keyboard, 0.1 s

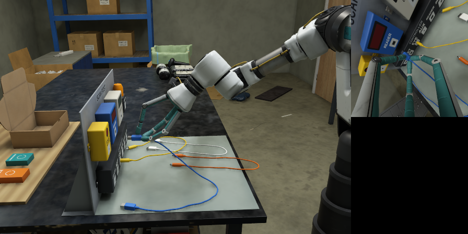R -105 383 844, -71 71 0, 71 71 0, 11, tips 0 -18 199, 7 5 200, -7 5 200. Camera 541, -1 36 93, 100 2 0

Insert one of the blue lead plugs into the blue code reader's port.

> a7 r3 w2 x3
